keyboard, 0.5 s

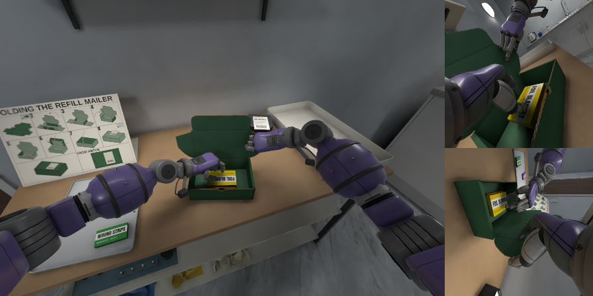R 125 428 494, -17 62 76, -97 1 -23, 34, tips 15 12 125, 15 79 125, 6 43 74, -10 41 66. L -16 514 425, 37 89 26, -72 45 -52, 12, tips 15 -28 124, 15 -67 125, 7 -43 75, -10 -40 66. Base. Head 0 42. Camera 579, 0 67 74, 100 0 0

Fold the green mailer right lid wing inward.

R> a16 s12 e19 x13 thumb 1 1 -1 index 0 -2 0 L> z29 thumb 0 1 0
